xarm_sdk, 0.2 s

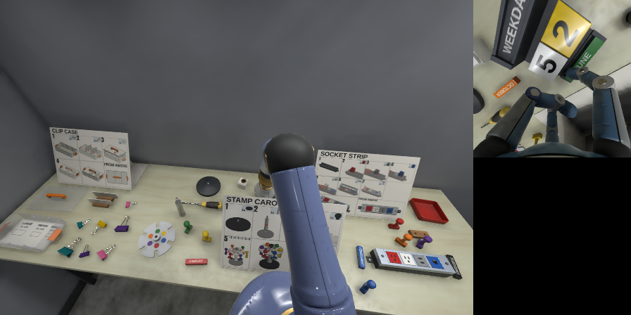R 540 101 61, 11 2 -99, -93 -35 -11, 50, tips 0 28 102, 31 18 146, -31 18 146. Base. Camera 23 161 821, 72 8 -69, 11 -99 0
arm.set_servo_cartesian([540.1, 100.8, 61.0, -173.8, -1.3, -69.3])
arm.set_gripper_position(300)
arm.move_thumb(0.0, 28.3, 102.4)
arm.move_index(30.5, 17.5, 146.3)
arm.move_middle(-31.0, 17.7, 146.4)
base.move(0.0, 0.0, 0.0)

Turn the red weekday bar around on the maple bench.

arm.set_servo_cartesian([539.2, 100.8, 84.7, -173.9, -1.3, -69.3])
arm.set_gripper_position(298)
arm.move_thumb(0.0, 28.1, 101.7)
arm.move_index(30.3, 17.6, 147.0)
arm.move_middle(-31.1, 17.8, 146.3)
base.move(0.1, 0.2, 0.0)
